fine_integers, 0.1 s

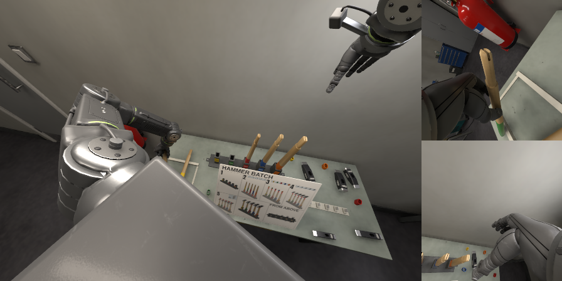R 569 7 627, 0 0 -100, 100 0 0, 81, tips 13 -10 103, 18 89 104, 3 90 105, -11 90 102, -24 88 86. L 238 479 142, -25 -27 -93, 44 -89 14, 12, tips 13 -21 105, 13 -54 105, 6 -38 53, -9 -36 47, -18 -36 42. Base. Head 39 55. Camera 110 47 835, 44 35 -82, 63 -78 0
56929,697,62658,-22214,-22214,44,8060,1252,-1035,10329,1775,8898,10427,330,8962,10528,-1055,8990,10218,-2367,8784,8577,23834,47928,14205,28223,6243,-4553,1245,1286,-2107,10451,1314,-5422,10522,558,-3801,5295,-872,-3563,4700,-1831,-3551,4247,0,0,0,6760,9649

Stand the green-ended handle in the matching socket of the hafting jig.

56915,688,62662,-22214,-22214,41,8060,1252,-1034,10329,1776,8898,10428,330,8961,10529,-1056,8989,10218,-2367,8783,8577,23997,47845,17395,28625,5384,-4176,0,1433,-3608,10047,1518,-4058,10054,557,-3805,5290,-897,-3561,4710,-1796,-3552,4232,5,-2,-1,6760,9649
